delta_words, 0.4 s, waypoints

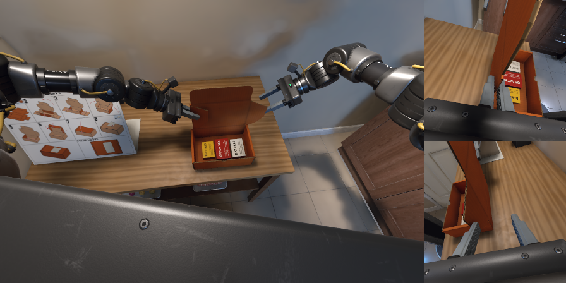R 206 513 466, -81 59 -8, -10 0 99, 59. L -61 514 407, 81 59 6, 9 -2 -100, 7. Base. Head 8 60. Camera 1480, 0 87 50, 100 0 0

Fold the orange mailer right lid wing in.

R left 20 up 1 near 40 tipaway 0 open 1 L right 1 away 1 tipaway 0 close 2 B500500500 E499500
